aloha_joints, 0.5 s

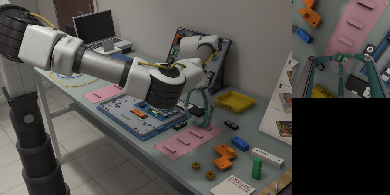R joints 61 40 -65 79 -123 97 118, 583 -261 19, 1 -21 -98, -9 97 -21, 28, tips 0 -17 198, 19 9 199, -20 10 199. Torso joints 428. Base. Camera -90 -1066 680, 42 78 -46, 86 -51 -8
[1.070, 0.700, -1.137, 1.387, -2.148, 1.688, 2.067, 0.16, 0.000, -0.017, 0.198, 0.019, 0.009, 0.199, -0.020, 0.010, 0.199, 0.428, 0.000, 0.000, 0.000]

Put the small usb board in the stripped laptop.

[1.091, 0.673, -1.118, 1.506, -2.105, 1.774, 2.175, 0.07, 0.000, -0.015, 0.198, 0.009, 0.006, 0.196, -0.011, 0.007, 0.197, 0.428, 0.000, 0.000, -0.001]
